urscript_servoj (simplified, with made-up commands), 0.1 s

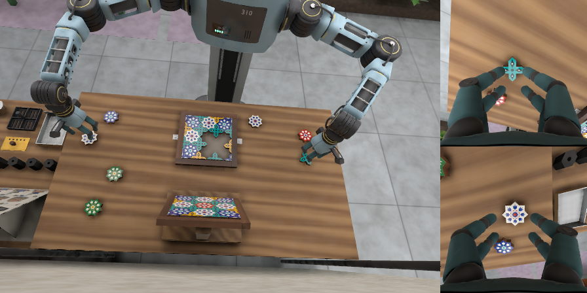R joints 82 64 -88 70 -91 84 -78, 523 -462 75, -1 0 -100, -10 -100 0, 53, tips 19 -35 131, 19 34 131, -19 34 131, -19 -34 131. L joints 74 79 -82 106 -95 84 -31, 434 386 71, 0 0 -100, 52 -85 0, 26, tips 19 21 131, 19 -21 131, -19 -22 131, -19 21 131. Torso joints 680. Base. Camera 867 36 897, -42 0 -91, -17 98 8
right: servoj([1.4344, 1.1087, -1.5350, 1.2164, -1.5960, 1.4703, -1.3672])
right: rq_move(135)
right: set_thumb([0.019, -0.035, 0.131])
right: set_index([0.019, 0.034, 0.131])
right: set_middle([-0.019, 0.034, 0.131])
right: set_ring([-0.019, -0.034, 0.131])
left: servoj([1.2896, 1.3736, -1.4228, 1.8531, -1.6594, 1.4626, -0.5435])
left: rq_move(195)
left: set_thumb([0.019, 0.021, 0.131])
left: set_index([0.019, -0.021, 0.131])
left: set_middle([-0.019, -0.022, 0.131])
left: set_ring([-0.019, 0.021, 0.131])
set_torso([0.680])
set_base([0.000, 0.000, 0.0000])

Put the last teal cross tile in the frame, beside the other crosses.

right: servoj([1.4346, 1.1118, -1.5347, 1.2204, -1.5963, 1.4704, -1.3657])
right: set_thumb([0.019, -0.034, 0.131])
right: set_index([0.019, 0.035, 0.131])
right: set_middle([-0.019, 0.035, 0.131])
right: set_ring([-0.019, -0.035, 0.131])
left: servoj([1.2898, 1.3760, -1.4225, 1.8555, -1.6588, 1.4624, -0.5434])
left: set_index([0.019, -0.020, 0.131])
